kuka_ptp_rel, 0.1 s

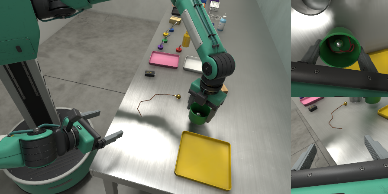R joints 64 3 -78 78 -63 46 -61, 509 274 88, -31 87 -38, 94 34 0, 104. L joints -52 117 24 81 114 -63 -69, 570 603 56, -1 -1 -100, 95 31 -1, 73. Torso joints 585. Camera 894 187 597, -62 35 -71, 44 90 6

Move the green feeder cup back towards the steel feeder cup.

L: PTP_REL {A1 -0.75, A2 0.02, A3 0.06, A4 -0.12, A5 0.02, A6 0.66, A7 -0.08}
L: GRIP(65.3)
